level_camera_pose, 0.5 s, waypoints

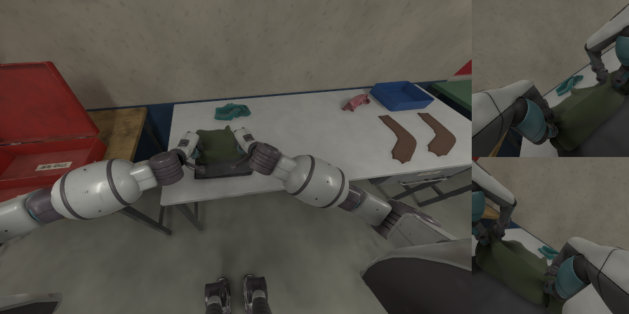R 14 565 461, -13 92 36, -24 -38 89, 3, tips 21 43 153, 30 65 156, 5 67 154. L -171 562 440, 5 92 39, -4 39 -92, 4, tips 22 -41 154, 30 -65 156, 6 -66 153. Base. Head -6 54. Camera 1486, 0 81 58, 100 0 0
R503641365487592536476462589003t500500500i500500500m500500500 L457641360505592539496539408004t500500500i500500500m500500500 B500500500 E500500

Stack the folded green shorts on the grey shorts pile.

R504648358487589543476455586000t506539483i498471486m501489494 L458648353504589546496546411000t505459483i498529487m500510495 E501500
